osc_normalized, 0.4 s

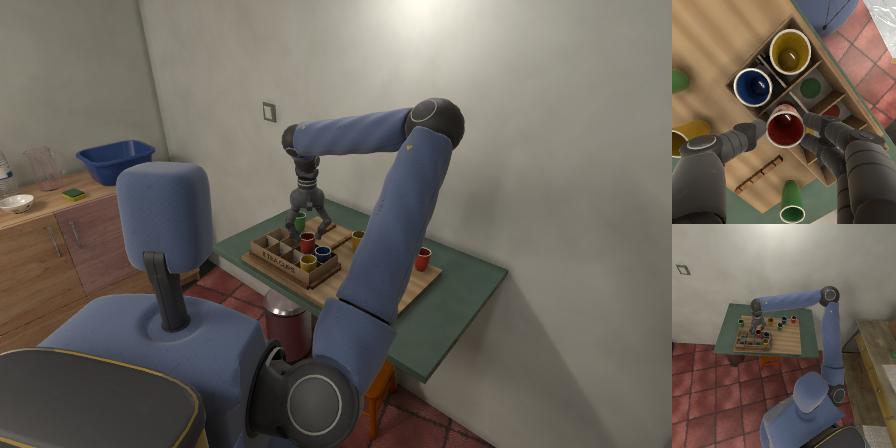R 734 -11 129, 0 0 -100, -31 95 0, 45, tips 0 -34 176, 15 33 178, -15 34 178. Camera -330 -344 803, 85 19 -49, 23 -97 2

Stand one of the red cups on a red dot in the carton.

[-0.002, -0.002, -0.139, 0.000, 0.000, 0.000, 0.60, 0.000, 0.000, 0.000, 0.000, 0.000, 0.000, 0.000, 0.000, 0.000]
